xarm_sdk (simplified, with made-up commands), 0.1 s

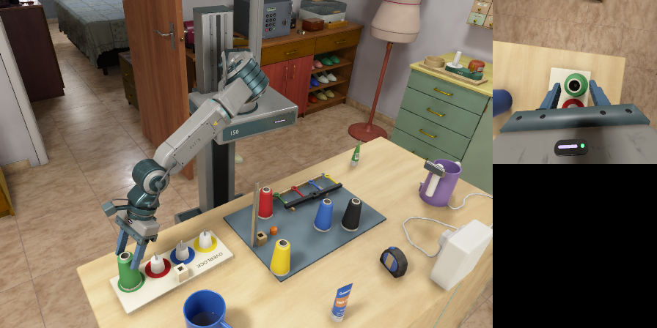R 524 -549 109, 15 -42 -90, -94 -33 0, 55. Base. Camera 1194 -601 839, -71 41 -58, 48 88 3
arm.set_servo_cartesian([524.2, -549.1, 109.2, -179.9, -26.5, -70.8])
arm.set_gripper_position(428)
base.move(0.0, 0.0, 0.0)

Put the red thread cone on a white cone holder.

arm.set_servo_cartesian([519.3, -514.7, 139.7, -179.9, -26.4, -70.0])
base.move(-0.2, 0.0, 0.0)
